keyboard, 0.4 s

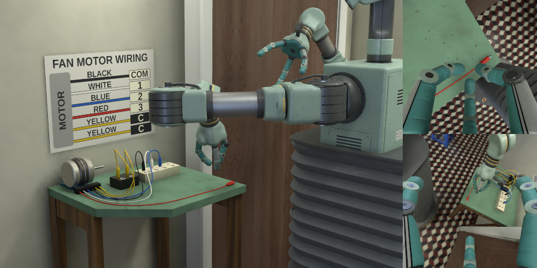R 248 180 1726, -51 63 -59, -73 5 68, 142, tips 0 -82 147, 71 41 147, -71 41 147. L 41 453 1621, 12 92 37, 74 -34 59, 20, tips 0 18 147, 16 -9 146, -16 -9 146. Base. Camera 534, 0 22 98, 100 0 0

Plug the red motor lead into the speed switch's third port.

L> d13 f12 s3 k3 q3 l8
